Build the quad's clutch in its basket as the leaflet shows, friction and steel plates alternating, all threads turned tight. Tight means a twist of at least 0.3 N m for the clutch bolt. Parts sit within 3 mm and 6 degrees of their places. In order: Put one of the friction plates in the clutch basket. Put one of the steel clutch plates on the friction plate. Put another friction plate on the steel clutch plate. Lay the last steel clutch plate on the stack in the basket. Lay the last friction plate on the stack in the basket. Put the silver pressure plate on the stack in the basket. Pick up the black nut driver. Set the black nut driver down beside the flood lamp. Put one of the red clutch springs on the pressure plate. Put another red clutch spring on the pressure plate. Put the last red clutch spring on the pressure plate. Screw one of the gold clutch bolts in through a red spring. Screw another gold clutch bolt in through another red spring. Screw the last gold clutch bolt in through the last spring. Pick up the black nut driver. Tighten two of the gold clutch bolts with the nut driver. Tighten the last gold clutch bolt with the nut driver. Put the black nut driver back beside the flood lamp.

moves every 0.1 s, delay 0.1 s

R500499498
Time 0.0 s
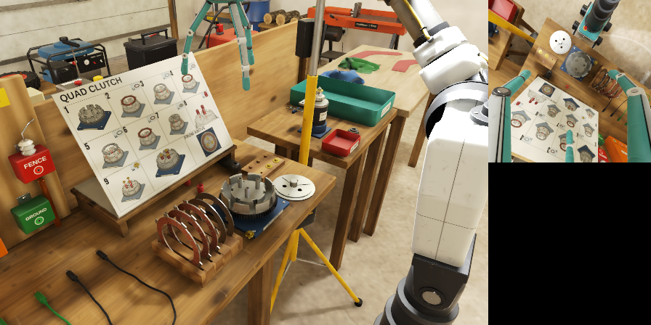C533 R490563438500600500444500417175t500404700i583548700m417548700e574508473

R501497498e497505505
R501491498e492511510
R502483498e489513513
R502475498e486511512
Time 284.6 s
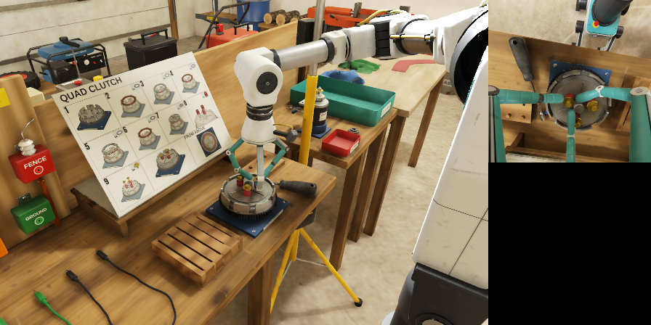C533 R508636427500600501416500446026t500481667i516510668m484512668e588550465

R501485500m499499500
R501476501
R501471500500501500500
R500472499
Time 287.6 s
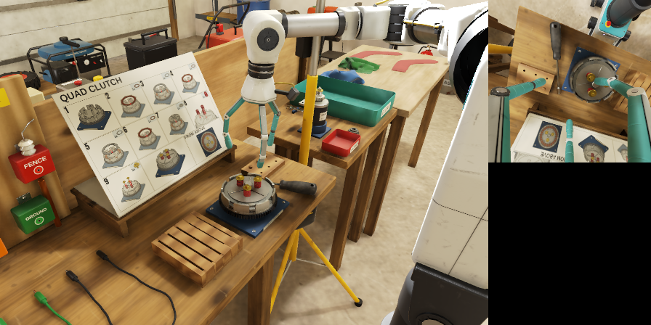C533 R507618446490599503435496424107t500442700i553530699m447530700e600542466

R533509521513453512500t500512500i490494500m510494500
R535511516515451512500t500512500i490494500m511494500
R535511512517451512500t500512500i490494500m511494500
R536512508519452511500t500512500i490494500m511494500
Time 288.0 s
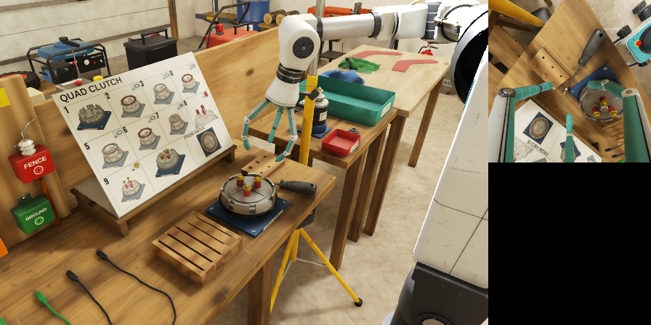C533 R517621453474596508482503402076t500458700i539523699m461522700e622539463

R536512504521453510500t500505500i490494500m510495500
R536513501523454509500t500504500i496498500m504498500
R536514498525454509500
R537514495526455508500t500507499i494497499m506496499
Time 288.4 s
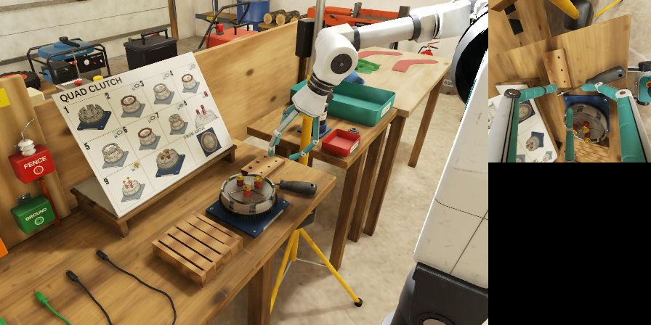C533 R527625455458590513530527409059t500465700i532518700m469518700e642534455

R538515492528456508500t500501500i498499500m502499500e550477467
R539516488529458507500e545476467
R538517484529461507500e537480469
R536517480527466506500t500499500
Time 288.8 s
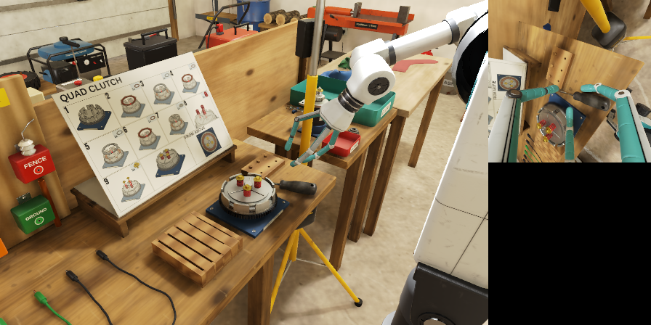C533 R537629453446582516560552438054t500467700i529517699m471517700e653529447

R531518476523472505500
R526519474518479503500
R517520474513486502500e514510487
R507520476e507519494
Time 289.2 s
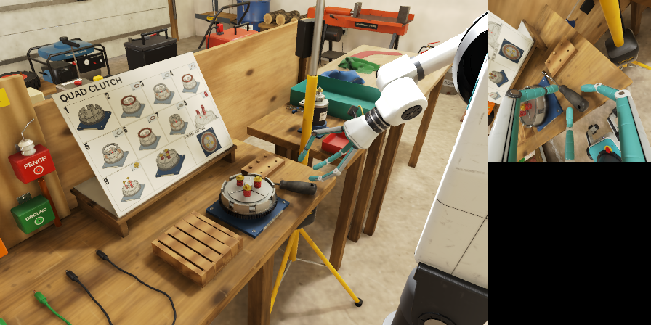C533 R546635447436575518570566473055t500466700i529517699m471517700e662524440

R500516482e502519499
R497510489501499500500e501512500
R498504495e500505500
hold
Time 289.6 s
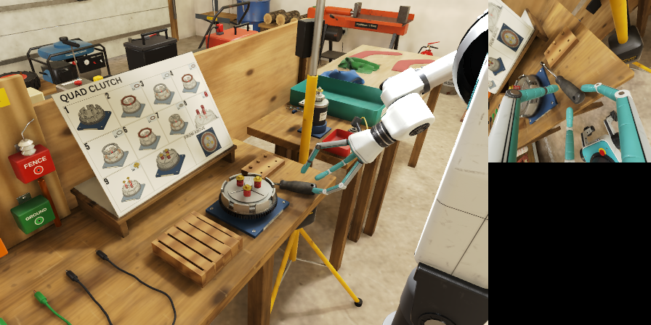C533 R547640442435573519570568479055t500466700i529517699m471517700e663530438

hold
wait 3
R499500499
hold
hold
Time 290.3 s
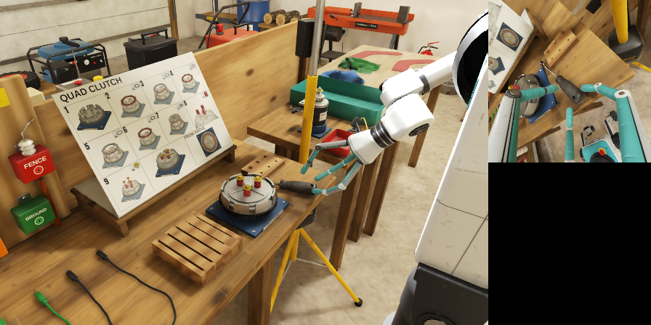C533 R547640442435573519570568479055t500466700i529517699m471517700e663530439

hold
R498500498
R495505499
R492511501
R490516502
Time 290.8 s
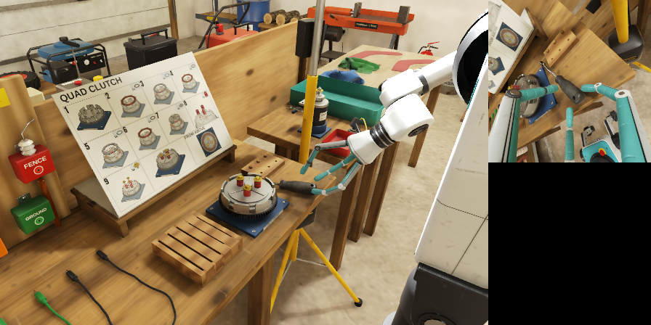C533 R546641442435573519570568480055t500466700i529517699m471517700e662532440

R490517502
R491516501
R493513501e489509508
R495509500e494508504
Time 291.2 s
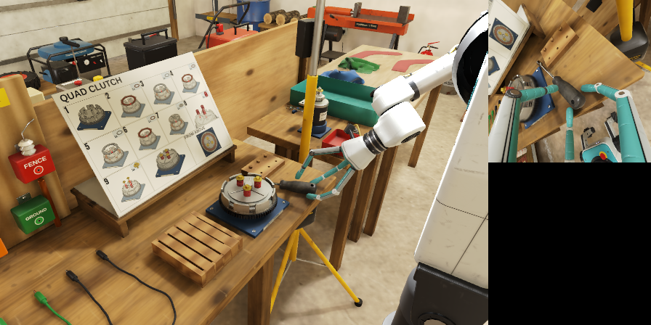C533 R543646443435573518570568479055t500466700i529517699m471517700e656535445

Re499506500
Rt500503500i498501501m502501501
R499502500t500509500i493499501m507499501
Rt500512500i489497501m510497501
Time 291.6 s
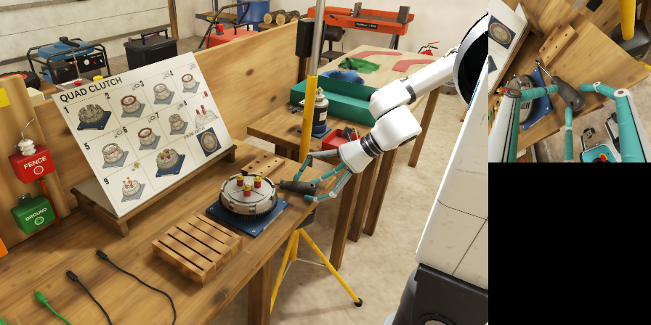C533 R542647443435573519570568480051t500467700i529513699m472513699e656536445

Rt500512500i489497501m511497501
Rt500502499i499501500m501501500
Rt500508497i492497497m506497497
hold
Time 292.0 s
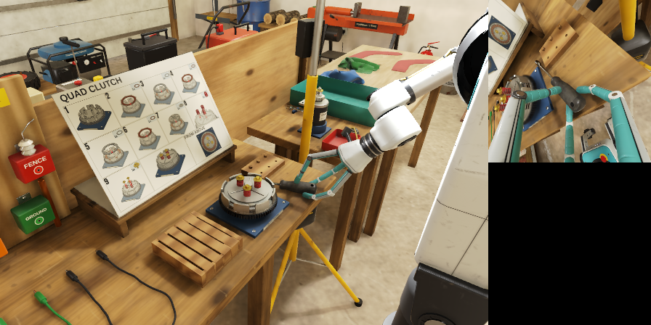C533 R542647443434573519570568480036t500473700i521511700m480511700e656536445

Rt500511498i490495497m509495497
Rt500511498i489494497m510494497
Rt500512497i488493496m511494496
Rt500513497i486492496m513493496
Rt500514497i485491495m514492496
Rt500515496i484490494m515492495
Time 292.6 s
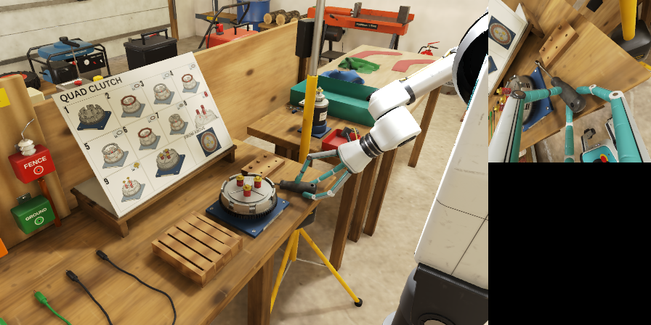C533 R542647443434573519570568480033t500475699i520510699m482510699e656536445

R500497498t500516496i482489494m517491495
R500488498t500517496i481489493m518490494
R499478499500500498500t500518495i479488492m519489493
R496468499499500496500t500518495i477486491m521487492
R492462501499500494500i476485490m523486491
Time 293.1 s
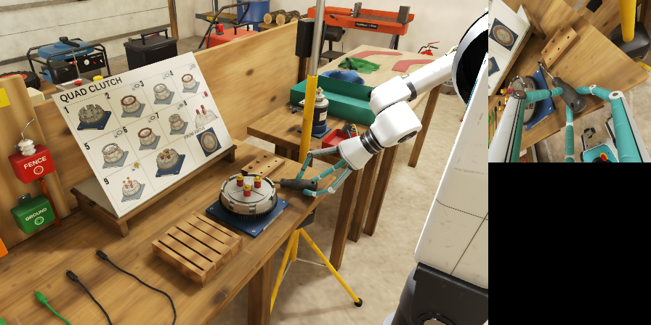C533 R542643443435574519571567479031t500478698i520511699m482511699e659534443

R489459502498500493500t500517495i475484490m524486490
R487460502498499493500t500518494i473485489m526486489
R489464501498499493500t500519494i471485488m527486489
R491472499498499495500t500519494i469486487m528485488
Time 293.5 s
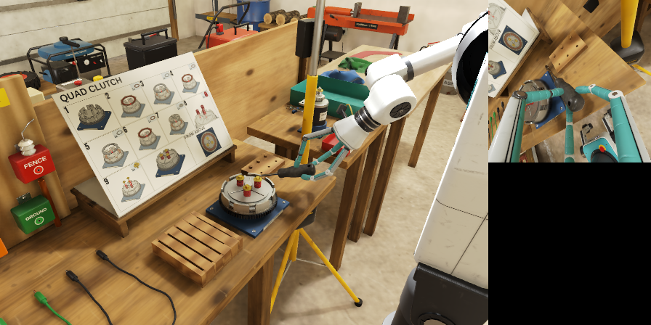C533 R539632444441579517576562478028t500480698i520509699m483510699e659532442

R495483498t500519494i468485487m529484487
Rt500520494i466484486m531484486
Rt500520493i465484485m533484485
R500498499t500521493i464483484m534483484
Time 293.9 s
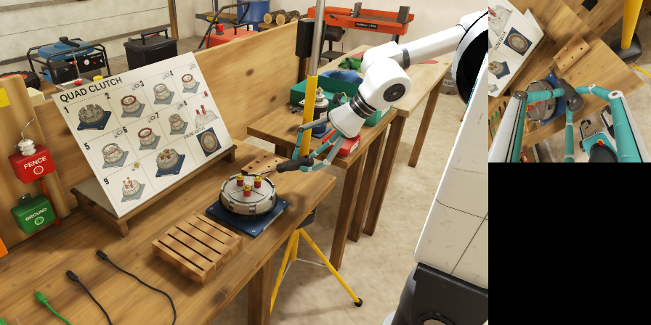C533 R538627444444581516578558478027t500482698i520509699m483510699e659531443

Rt500522492i462483483m536482483
Rt500523492i461482482m537482482
R499497499t500524491i459482481m538481481
R496490500500500498500t500525491i458481480m540481481
R491481502499500496500i457481479m541480479
R486471504498500493500
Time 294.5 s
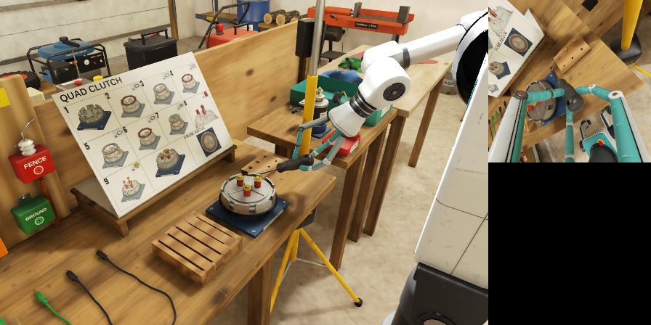C533 R538626445444581516578558478027t500482698i519509699m483510699e659531443

R483464505497500491500i456481479m542480479
R480457506497500489500
R479452506497500487500
R479451505497499487500i456482479
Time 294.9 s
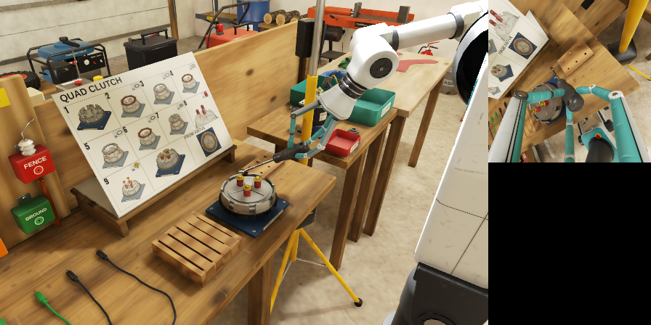C533 R534617447452586514583550476026t500482698i519509699m483510699e653531447

R480453504498498487500
R480455501502494486500
R480457497506489484500i456483479m542482479
R478458493509484482500
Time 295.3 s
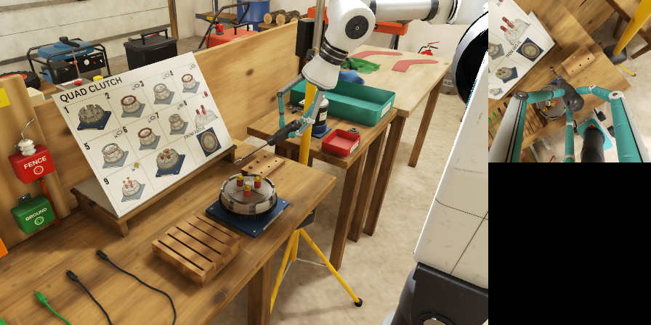C533 R528603448465593511590537477026t500483698i519510699m483510699e641531455

R478459488510480479500
R478461484510478477500
R479463482509476476500m542482480
R479466480508476475500e420474510
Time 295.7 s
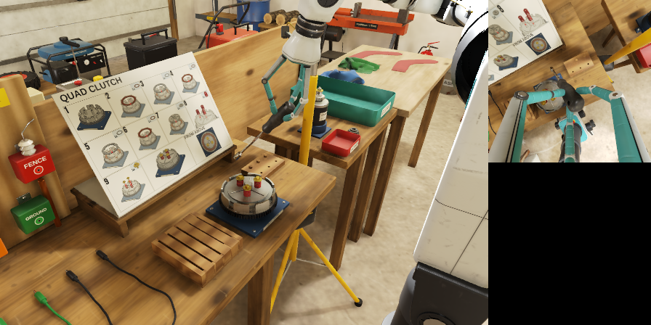C533 R522591446482597514598518498027t500483697i519510699m483511699e618529464

R479468479506476475500e422469503
R479470478505476474500t500522492i456483479m542483479e425462497
R479471476504476474500e427459490
R478472474502477474500e429454483
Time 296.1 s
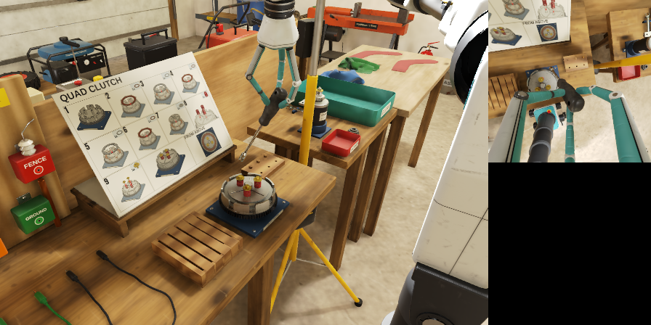C533 R516580440508598521595487528027t500483697i519510699m483511699e585517465

R477474472501478475500e433453477
R478479471500481477500e439458474
R480488471499484481500t500521493i455484479e447465473
R485499477499489486500e462474478
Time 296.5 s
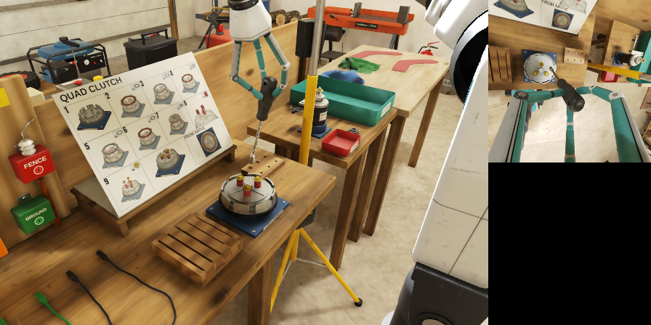C533 R511572432528592526579462549027t500483697i519510699m483511699e564503457

R490508484499493491500e476482484
R496509492e488490491
R499506496
R500501498500499500500
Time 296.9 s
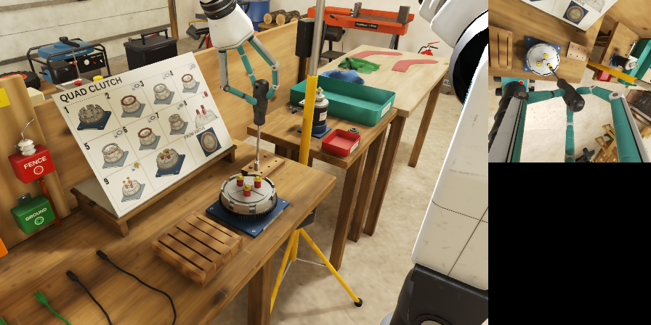C533 R508574427536589528570455555027t500483698i519511699m483511699e557498453

Rt500520493i455484478m543484479
R500499498
hold
hold
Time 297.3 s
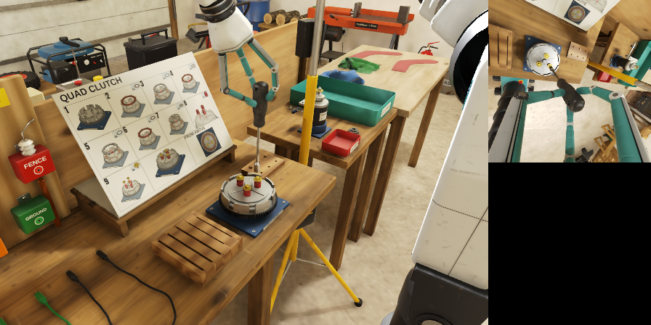C533 R508574427535589528570455556027t500483698i519511699m483511699e557498453

hold
R501498498t500519494i454485478m544484479
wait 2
R500504497501500499500e498500499
R500510497501500498500e495498497
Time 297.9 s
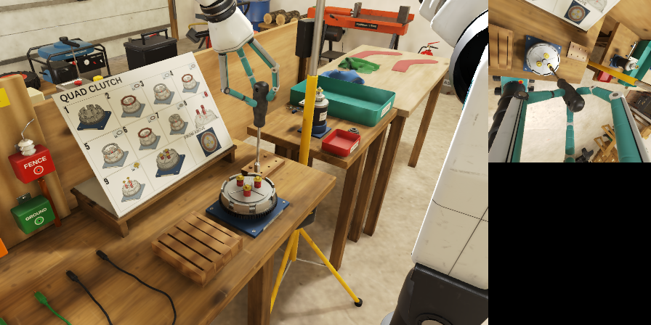C533 R508574427536589528570455556027t500483698i519511699m483511699e557498453

R499513497t500518494e494497496
R500511498501500498500e496497497
R500507498e498497498
Rt500517495m545485478
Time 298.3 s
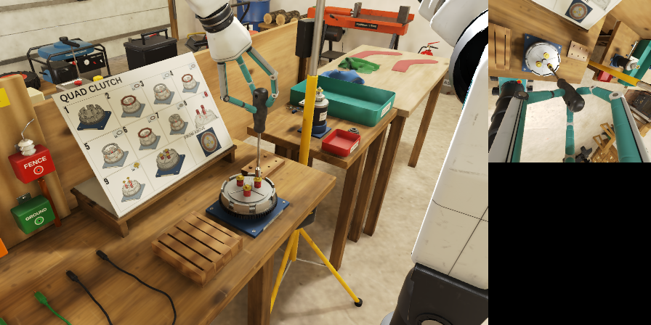C533 R508578427537588529569453555027t500483698i519511699m483511699e555497452

hold
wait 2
R499498498
R497498498e499495497
Re500494497
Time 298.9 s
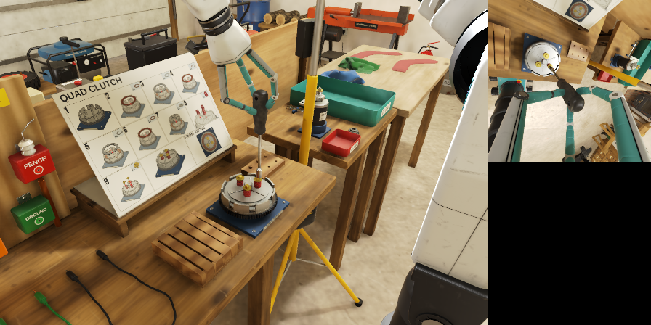C533 R508579427538588529569453555027t500483698i519511699m483511699e555496451

Rt500516495i453486478m545486478
hold
R500499499
hold
hold
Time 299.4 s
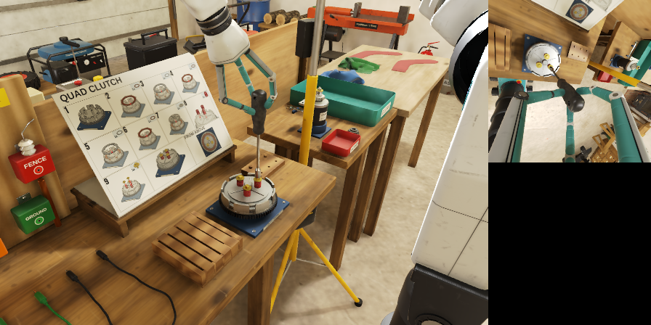C533 R507579427538588529569453555027t500483698i519511699m483511699e554495450

R500499498500503500500
R500499499500508500500t500515496
R499500500500514500500
R499501501501517500500i453486477m546486478
R499501501501518500500
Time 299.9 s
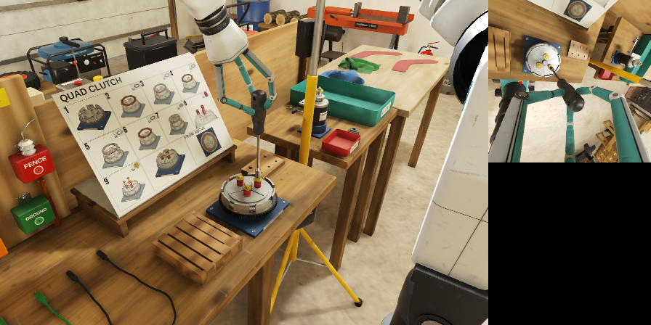C533 R507579427540588525573453549027t500483698i519511699m483511699e554496450

R499501501501518500500t500514496
R499501501500518500500
R499501502500518500500i452487477
R500500502500518500500
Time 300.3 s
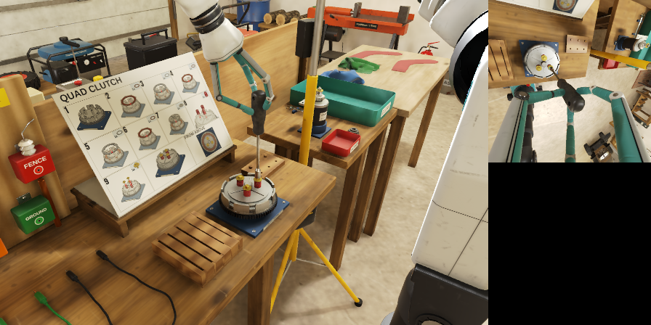C533 R507579427544588518581452535027t500483698i519511699m483512699e554497451

R500500502500518500500
R500500502500518500500t500513496m546486477
R500500502500518500500
R501500502500518500500
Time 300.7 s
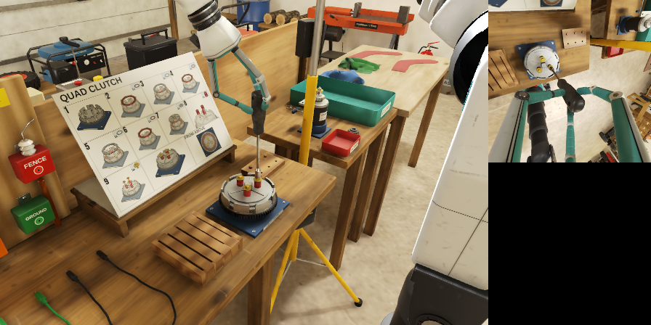C533 R507579428547588509586453519027t500483698i519512699m483512699e555499452

R501500502500518500500
R501500501500518500500
R501500501501518500500
R501500501501518500500
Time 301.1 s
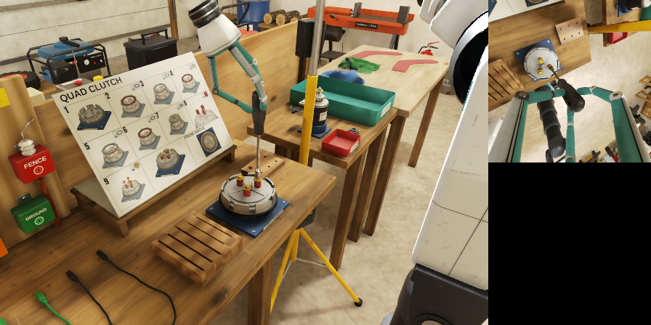C533 R507579428547588499588453499027t500483698i519512699m483512699e557501454

R501500501500518500500
R501500502500519500500
R501499502500519500500
R501499501500516500500
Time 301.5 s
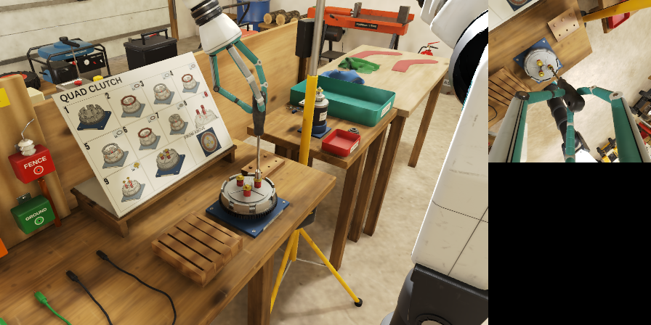C533 R507580428546588491587453484027t500483698i519512699m483512699e559502455

R501499500500512500500
R501499499500509500500
R501500499501508500500
R501500499500507500500
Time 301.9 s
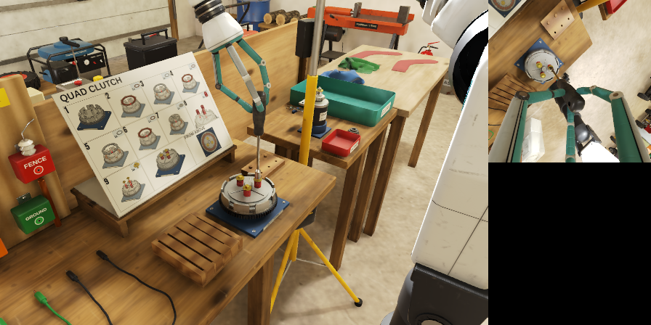C533 R507580429544588483583453471027t500483698i519511699m483513699e562503457

R501500499500506500500
R500499499500506500500m545484477
R500500500500506500500
R501500500500507500500t500512497
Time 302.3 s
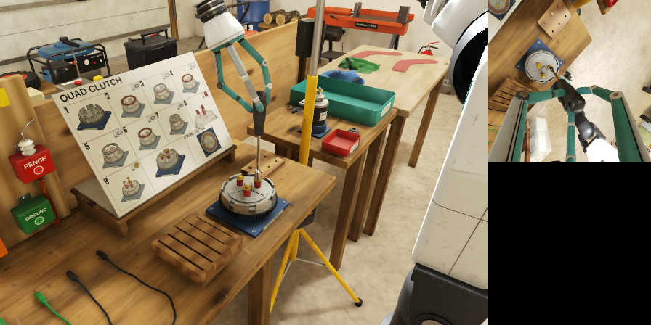C533 R507580429543588481581453465027t500484698i520511698m484514699e563504457

R501500500500507500500
R501499499500507500500
R501500499500506500500
R501500499500506500500
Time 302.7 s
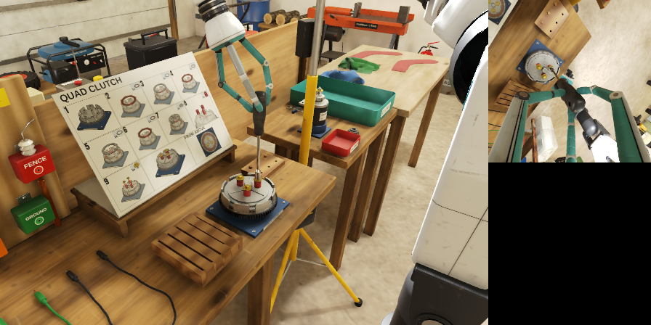C533 R507580429541588477578453459027t500484698i520511699m484514699e565504458

R501500499500506500500m545483477
R501500499500506500500
R501499499500507500500i451488477
R501500499500507500500
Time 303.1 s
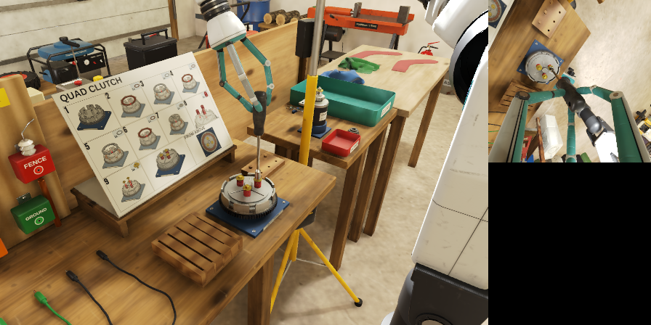C533 R507580429540588475576453455027t500484698i520511698m484514699e566505459

R500499498500498500500
hold
hold
hold
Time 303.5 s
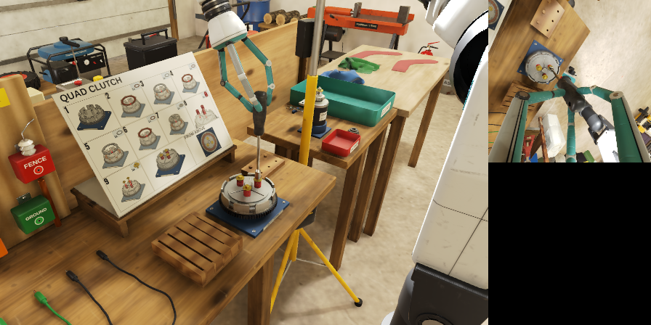C533 R507580429540588475575453454027t500484698i519512699m484514699e566505459

hold
R501499499500503500500
R501499499500508500500
R502499500500512500500
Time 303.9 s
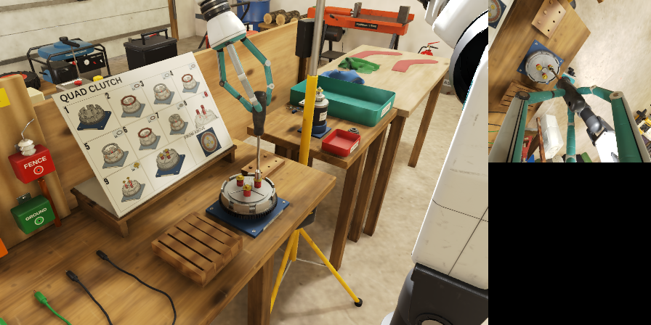C533 R507580429540588475575453454027t500484698i519512699m484513699e566505459

R503499501500515500500
R503500501500516500500
R502500500500516500500
R502500500500516500500
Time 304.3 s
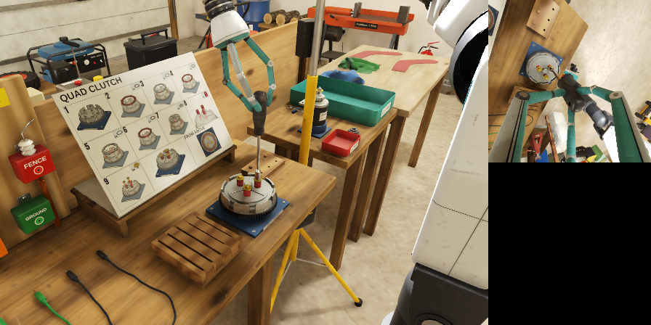C533 R507580429536588470569453445027t500484698i520511699m484514699e569506460

R502499500500516500500
R502500500500515500500m545482477
R502500500500512500500
R501500499500509500500
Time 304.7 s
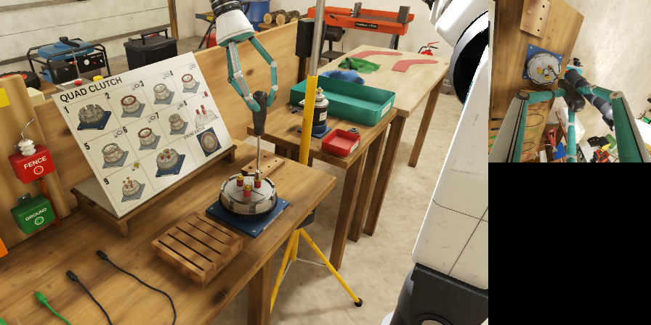C533 R507580429531588464558453434027t500484698i520511698m484514699e574507461

R501500499500507500500
R501500499500506500500
R502500499500506500500
R502499499500506500500i450489478m544481477
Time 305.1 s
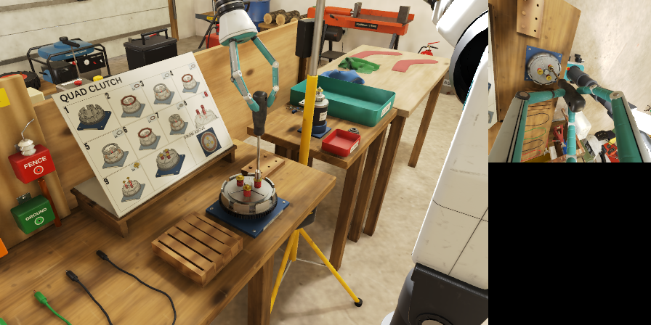C533 R507580429527588462552453429027t500484698i520511698m484514699e577507462

R501500499500506500500
R501500499500506500500
R501500499500506500500
R501500499500506500500
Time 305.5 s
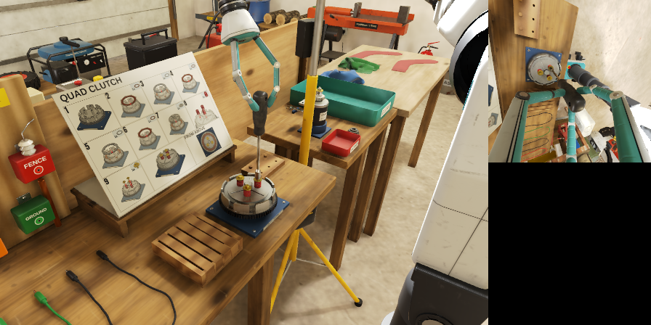C533 R507580430525588460548453426027t500484698i520511698m484514699e578508463

R501500498500506500500
R502500498500507500500m544480477
R502499499500510500500
R502499499500511500500t501512497
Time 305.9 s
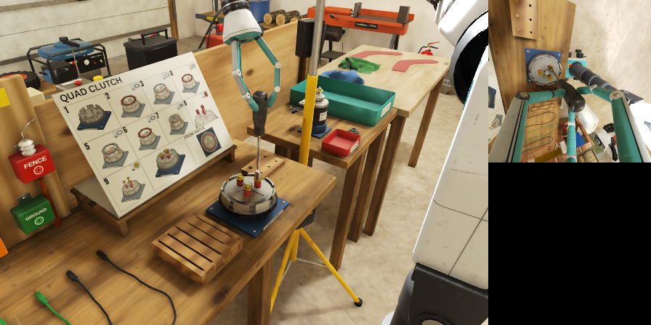C533 R508580430523588459543453423027t500484698i520511698m484514699e581508463

Rt501512496
Rt501512496i450490478
Rt501512496
Rt501512496
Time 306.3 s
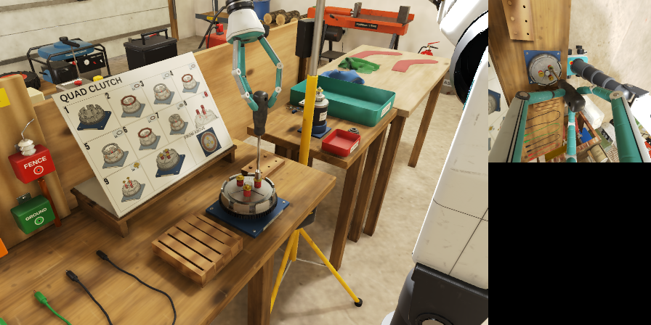C533 R508580430519588457537453420027t500484698i520511698m484514699e583509464

Rt501512496
Rt501512496
R500500498500498500500t501512496m544479476
R499500498500494500500t501512496
R499500498500491500500t501512496
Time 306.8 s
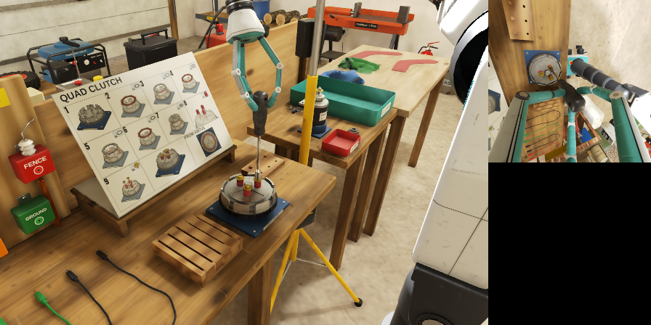C533 R508580430520588457538453421027t500484698i520511698m484514699e582509463

R499500497500490500500t501512496
R499501498t501512496
Rt501512496i451489478
Rt501512496m545481476
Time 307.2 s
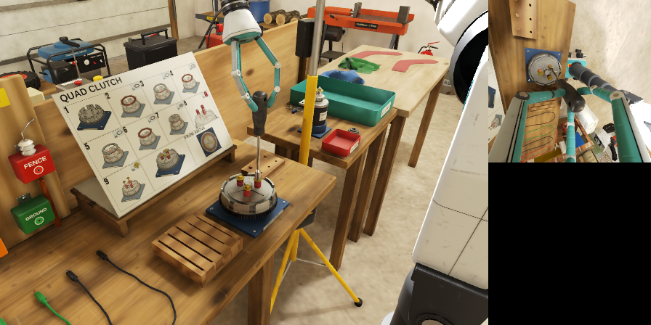C533 R507580429524588459545453424027t500484698i519512698m483513699e579508463

R501500498t501512496
Rt501512496
Rt501512497
Rt501512497
Rt501512497m545482476
Rt501512496
Rt501512496
Rt501512496
Rt501512497i452488478
R500500499500499500500t501512497
R500500498500497500500t501512497m546482476
R500500498500495500500t501512496
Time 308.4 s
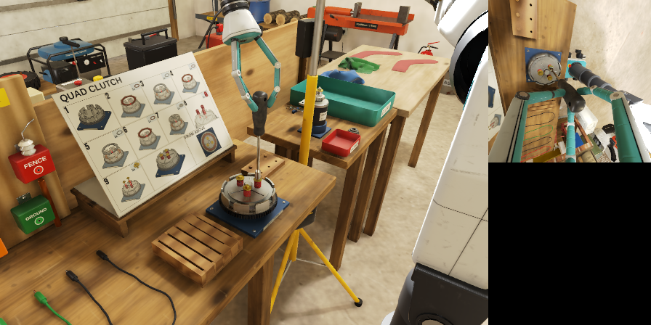C533 R507580429524588459546453425027t500484698i519513698m483513699e579508463

R500501498500494500500t501512496
R499501498500494500500t501512496
R499499498500494500500t501512496
R499499497500495500500t501512496
